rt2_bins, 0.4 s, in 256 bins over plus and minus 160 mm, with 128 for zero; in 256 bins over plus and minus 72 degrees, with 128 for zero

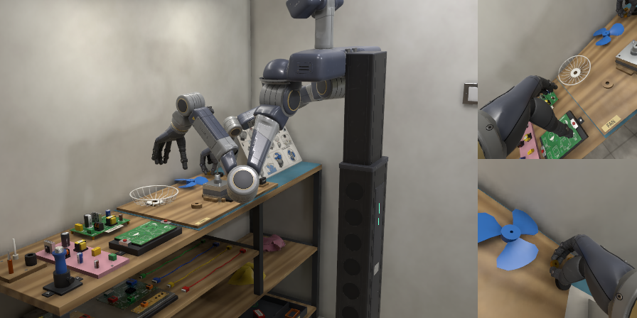R 623 -158 862, 0 0 -100, 100 -1 0, 12, tips 15 34 124, 24 61 125, 7 61 125, -9 40 60, -21 40 54. L 411 334 1041, 0 0 -100, -98 21 0, 96, tips 15 9 124, 21 -102 125, 4 -102 125, -12 -103 122, -27 -100 105. Base. Camera -680 1646 1476, 52 -82 -24, -84 -53 -2

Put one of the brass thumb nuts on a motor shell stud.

0 128 128 145 128 128 128 255 128 130 127 128 128 128 127 127 128 128 129 127 127 129 125 128 128 128 128 128 128 2 128 128 128 128 128 128 128 128 128 128 128 128 128 128 128 128 128 128
